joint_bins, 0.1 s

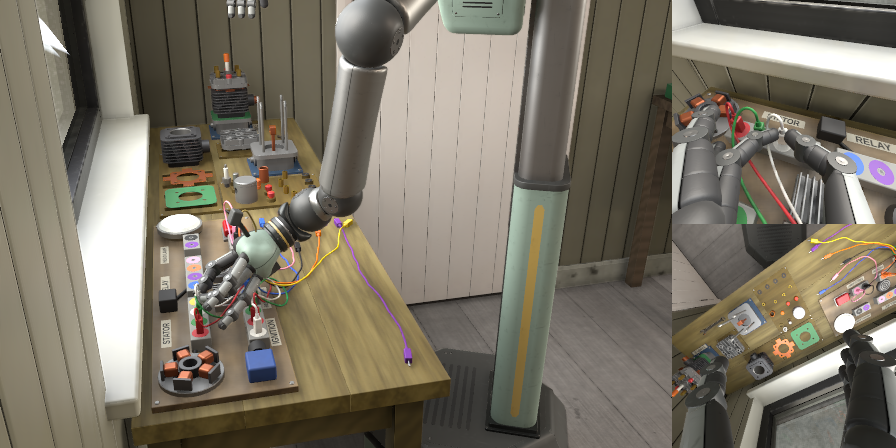R joints 127 -3 -118 79 -68 42 80, 545 38 454, 0 0 -100, 0 100 0, 126, tips 0 -75 145, 23 74 147, 0 74 147, -23 74 147. L joints 52 69 -131 87 42 -56 -157, 441 633 71, 65 60 -46, 67 -75 -3, 5, tips 0 9 143, 23 -78 145, 0 -13 146, -23 -78 145. Torso joints 910. Base. Camera -32 1587 686, 22 -88 -43, -97 -24 -1

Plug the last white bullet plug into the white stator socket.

128 129 128 129 128 128 128 255 128 128 128 128 128 128 128 128 128 128 128 128 130 130 128 131 128 127 126 0 128 128 128 128 128 128 128 128 128 128 128 128 128 128 128 128
